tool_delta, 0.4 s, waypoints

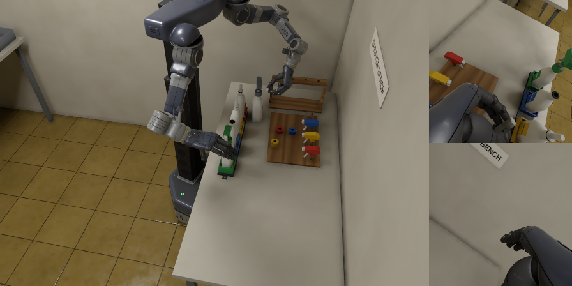R -12 919 860, 41 91 -7, 89 -42 -16, 96, tips 15 -12 123, 21 106 124, 4 106 125, -13 107 122, -28 104 102. L 246 1045 1407, -77 64 4, -35 -47 81, 9, tips 15 -33 125, 24 -58 126, 6 -58 126, -10 -42 56, -22 -42 51. Base. Camera 1331, -2 71 71, 100 3 0

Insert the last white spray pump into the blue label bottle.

R500500500500500500500r500500500 L568508512479516522491t501491497i499505498m500504498r500501501l500500500 B500500500
